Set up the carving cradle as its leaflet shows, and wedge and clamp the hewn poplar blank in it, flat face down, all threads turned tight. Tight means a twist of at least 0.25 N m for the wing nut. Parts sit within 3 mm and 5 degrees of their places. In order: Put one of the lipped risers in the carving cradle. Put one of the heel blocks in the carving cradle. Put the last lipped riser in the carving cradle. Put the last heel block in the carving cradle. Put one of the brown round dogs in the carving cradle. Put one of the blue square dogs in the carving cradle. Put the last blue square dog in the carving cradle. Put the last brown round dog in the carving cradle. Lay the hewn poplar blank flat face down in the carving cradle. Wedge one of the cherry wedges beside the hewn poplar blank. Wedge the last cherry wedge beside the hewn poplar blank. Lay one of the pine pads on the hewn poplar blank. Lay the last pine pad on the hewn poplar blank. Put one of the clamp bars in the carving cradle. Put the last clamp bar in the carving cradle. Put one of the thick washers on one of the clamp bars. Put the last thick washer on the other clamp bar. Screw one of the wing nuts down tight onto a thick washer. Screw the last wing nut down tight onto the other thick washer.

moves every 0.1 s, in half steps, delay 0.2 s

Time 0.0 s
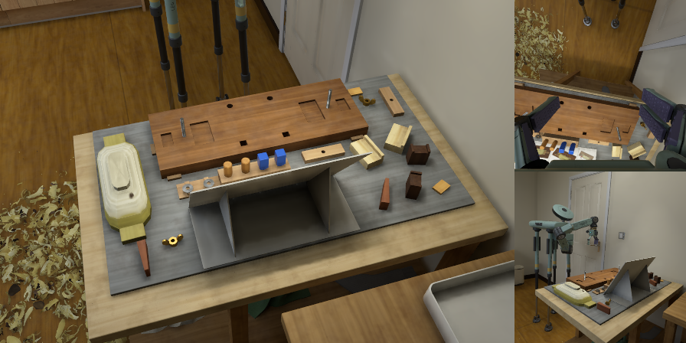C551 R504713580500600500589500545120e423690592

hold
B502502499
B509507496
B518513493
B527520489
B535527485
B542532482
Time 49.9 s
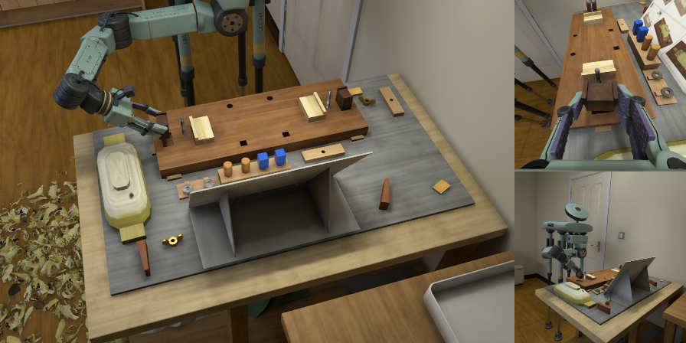C551 R431753492574564521521507403051e393731568

R500510500
R500504500
hold
hold
hold
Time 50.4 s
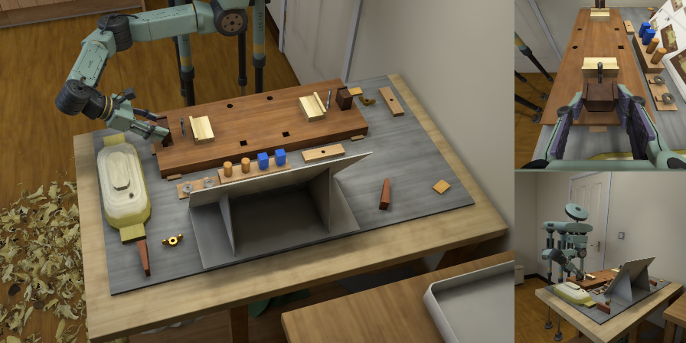C551 R431758492575563521527501404051e393734568

hold
R500502500
R503506501500498500500
R504508500
R504510500
R503510501497500499500
R501510502
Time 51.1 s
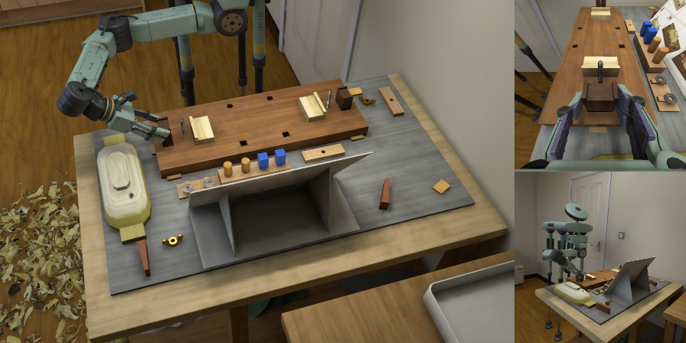C551 R432759492574563522527501404051e393734568

R500510500500500500500
R499510498
R500510500
R500510500
R500508500
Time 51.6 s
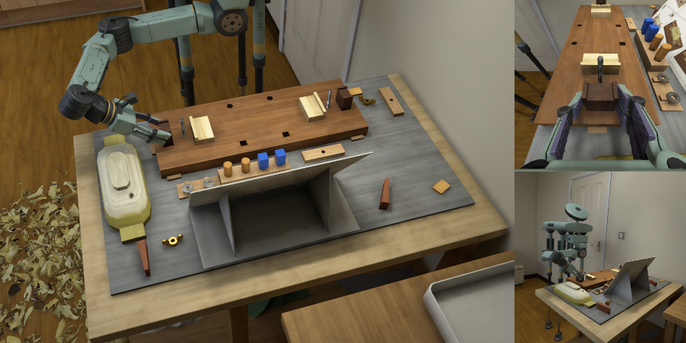C551 R432762492575563521528500404051e393736568

hold
hold
R500500500
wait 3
R500500500500500500510
R500500500500500500509
hold
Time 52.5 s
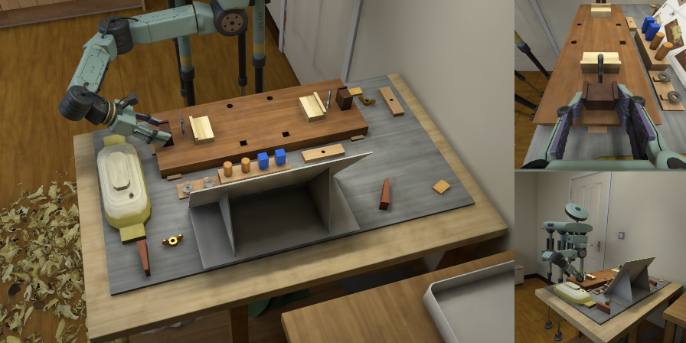C551 R432762492575563521528500404051e393737569

hold
R500494500
R500480500
R502460499
R504438498
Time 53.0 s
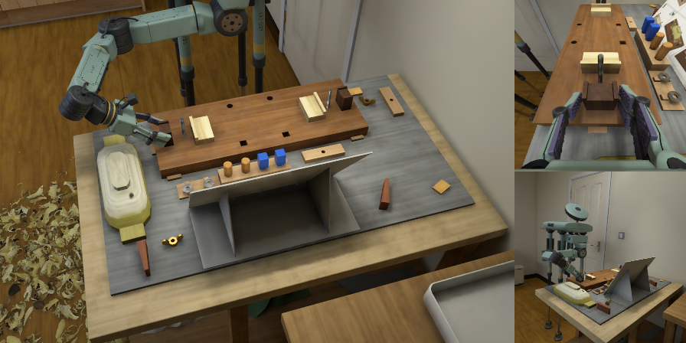C551 R432762492575563521528500404061e393736569

R512430493498500505484
R533440480494500518500
R557460465491500530500
R580480453489500540500e527428460
R594496445486500545500e536424452
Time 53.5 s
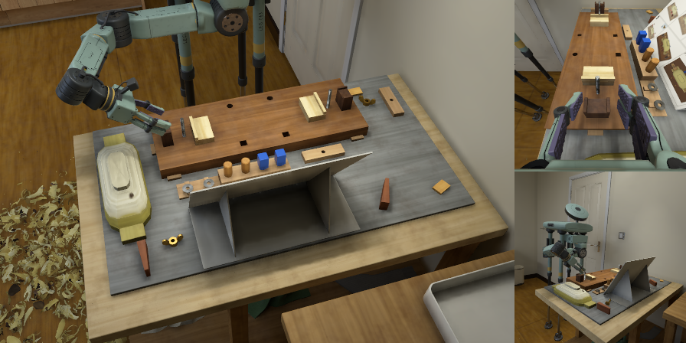C551 R435748491571567520527500404055e394728566

R595504442487500547500
R596510440486500549500
R596510440485502547500
R593512443485502547500
R590516445485500546500e577470424
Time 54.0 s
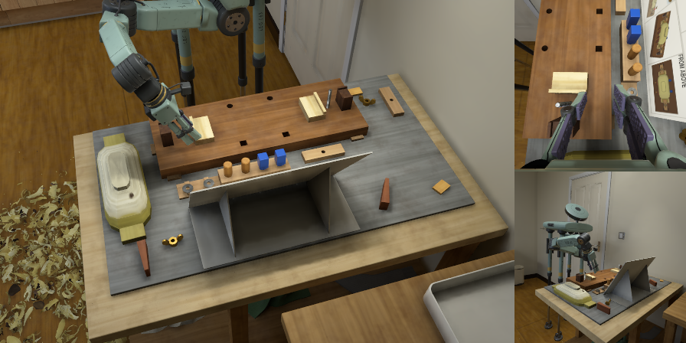C551 R458747477539591512528501404045e405710553

R579524451487500540500
R559534464490500528500
R537532475493502518500
R517522489495500509500
R503512497
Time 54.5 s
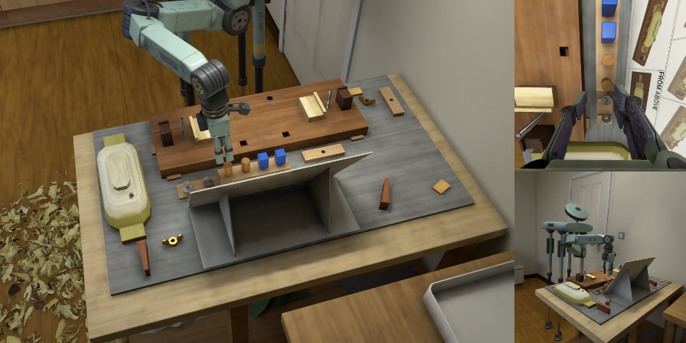C551 R477751465506600503528501404045e423701535

hold
hold
hold
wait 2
R502512499500502500500
R502524499
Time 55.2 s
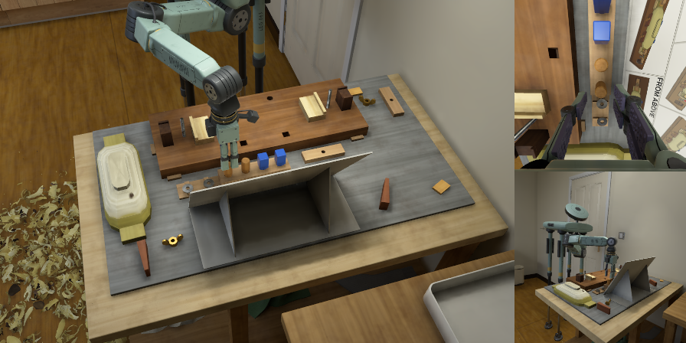C551 R481755462500600500528500404045e425701534

R502532499
R500536500
R500534500
R500526500
R500514500
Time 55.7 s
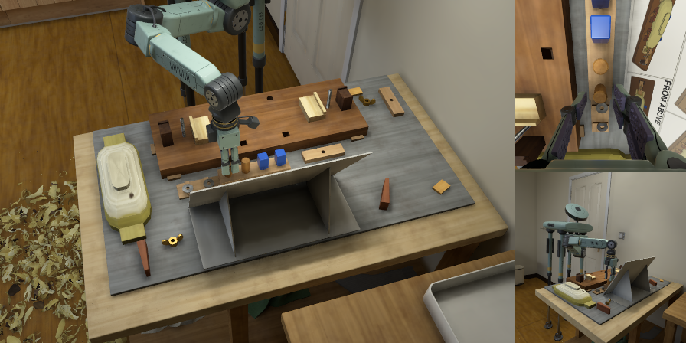C551 R481760462500600500527500404045e425704533

hold
hold
R500500500501500502469
hold
hold
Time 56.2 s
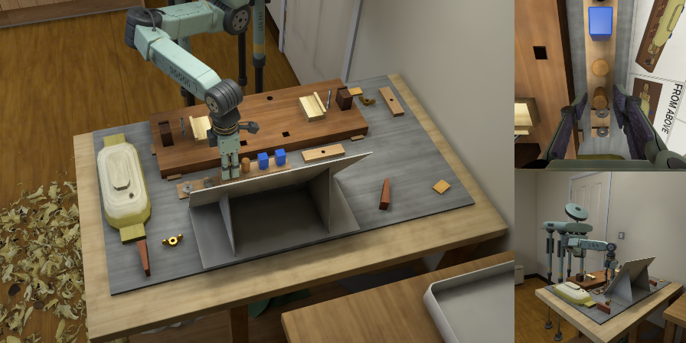C551 R481764462500600500527500404045e424706533

hold
hold
hold
hold
hold
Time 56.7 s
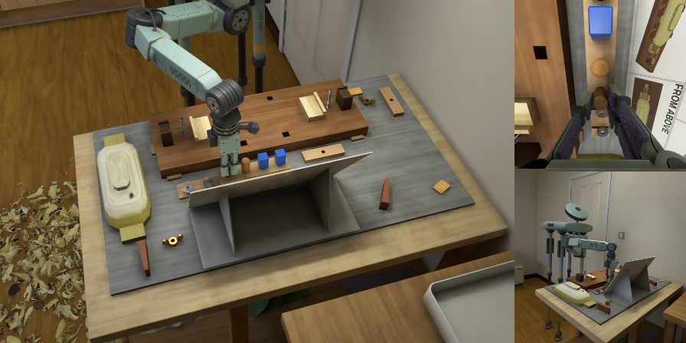C551 R481764462499600500527500404022e424705532

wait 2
R500480500
R501460502
R505450511
R510456524e495494509
R521464554e482504514
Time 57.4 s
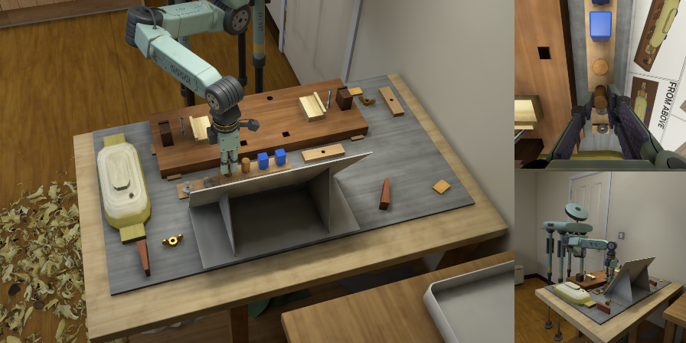C551 R481761462500600500527500404022e425704533

R532472582
R539480603
R544488614502500499500e474498526
R545494616e475514517
R546494615e482506514
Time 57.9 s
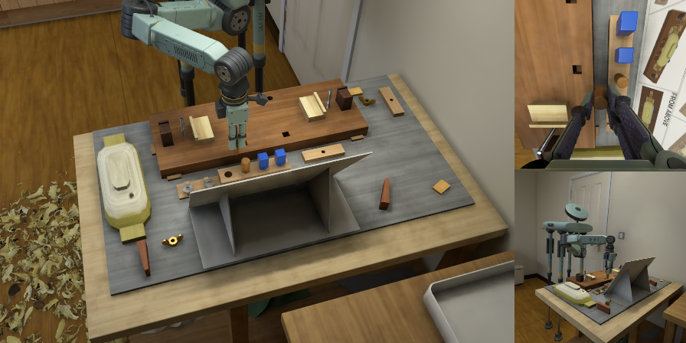C551 R486752475499600499527499404022e421701538

R545494616
R546494615
R545496618e499504498
R545496616e505510487
R542500608
